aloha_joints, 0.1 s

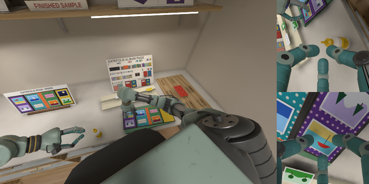R joints 38 26 -53 105 96 -135 35, 433 -135 41, 0 0 -100, 30 95 0, 33, tips 0 -24 147, 21 13 147, -22 12 147. L joints 61 68 -84 126 108 -43 31, 375 154 177, 10 -74 -67, -90 21 -37, 14, tips 0 15 147, 13 -7 147, -14 -7 147. Torso joints 493. Base. Head -29 49. Camera 95 -36 686, 58 -32 -75, -48 -88 0
[1.064, 1.192, -1.475, 2.197, 1.894, -0.748, 0.548, 0.10, 0.000, 0.015, 0.147, 0.013, -0.007, 0.147, -0.014, -0.007, 0.147, 0.658, 0.448, -0.920, 1.841, 1.681, -2.354, 0.612, 0.23, 0.000, -0.024, 0.147, 0.021, 0.013, 0.147, -0.022, 0.012, 0.147, 0.493, 0.000, 0.000, 0.000, -0.498, 0.850]

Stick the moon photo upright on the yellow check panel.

[1.064, 1.194, -1.475, 2.200, 1.892, -0.747, 0.549, 0.10, 0.000, 0.015, 0.147, 0.014, -0.007, 0.146, -0.014, -0.007, 0.146, 0.733, 0.475, -0.956, 1.895, 1.808, -2.410, 0.723, 0.23, 0.000, -0.024, 0.147, 0.021, 0.013, 0.147, -0.022, 0.012, 0.147, 0.493, 0.000, 0.000, 0.000, -0.498, 0.850]
